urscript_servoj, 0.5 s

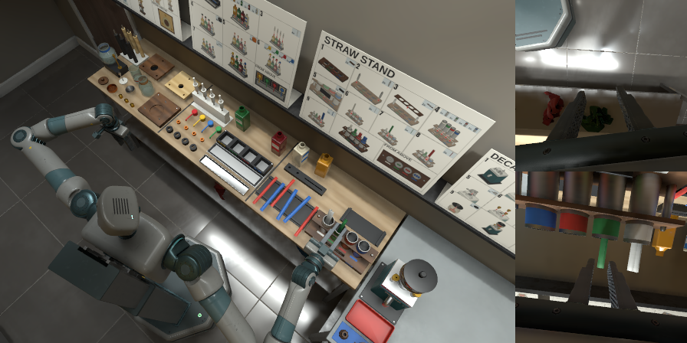R joints 130 127 -116 128 -133 33 -152, 468 -663 184, 96 -21 -17, 21 98 0, 24. L joints 102 80 -93 128 -83 96 -131, 422 426 85, 0 0 -100, 0 100 0, 55. Torso joints 550. Base. Camera -37 -578 1488, 40 23 -89, 46 -89 -2
servoj([2.2685, 2.2233, -2.0198, 2.2345, -2.3234, 0.5844, -2.6573]) # right
rq_move(207) # right
servoj([1.7855, 1.3941, -1.6246, 2.2389, -1.4465, 1.6704, -2.2941]) # left
rq_move(145) # left
set_torso([0.550])
set_base([0.000, 0.000, 0.0000])

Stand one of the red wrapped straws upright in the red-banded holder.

servoj([2.1832, 1.7922, -1.8072, 2.3177, -2.1026, 1.1822, -2.3763]) # right
rq_move(199) # right
servoj([1.7844, 1.3933, -1.6252, 2.2375, -1.4474, 1.6692, -2.2948]) # left
set_base([0.000, 0.000, -0.0001])
